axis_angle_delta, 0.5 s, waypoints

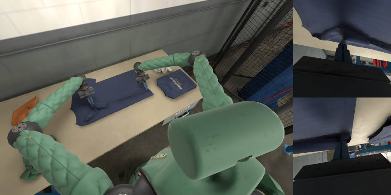R 724 -309 851, -73 0 -68, 0 -100 0, 2. L 791 175 887, -63 -1 -77, 0 -100 1, 3. Base. Camera 125 194 1828, 43 -37 -82, -55 -83 9

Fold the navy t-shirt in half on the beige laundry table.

right position: 1.9 -0.1 -2.0; rotation: 0.00 1.00 0.08 5.8; gripper: 0.0
left position: 4.5 -0.4 -4.2; rotation: 0.11 0.99 -0.07 4.2; gripper: 0.0
